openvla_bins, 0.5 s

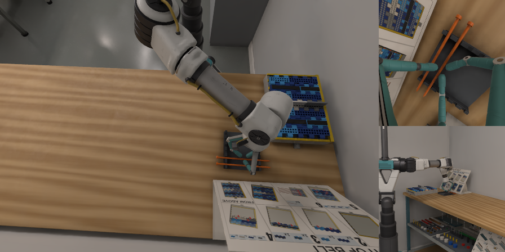R 205 134 668, -2 60 80, 7 -80 60, 19, tips 0 -16 167, 14 8 168, -13 8 168. Base. Camera 682, 0 -34 -94

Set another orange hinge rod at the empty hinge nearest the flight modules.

128 130 134 128 128 128 28 128 128 128 128 128 128 128 128 128 128 128 128
